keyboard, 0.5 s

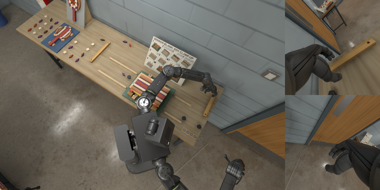R 573 1125 6, -1 100 0, 96 1 27, 27, tips 12 20 104, 20 59 105, 5 59 105, -8 34 56, -18 33 50. L 552 1234 537, 0 100 0, -90 0 43, 49, tips 13 -8 104, 20 -70 105, 6 -70 105, -8 -34 55, -18 -33 50. Base. Camera 1355, 0 92 39, 100 0 0

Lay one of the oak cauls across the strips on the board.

R> x1 B 22 6 -6.0
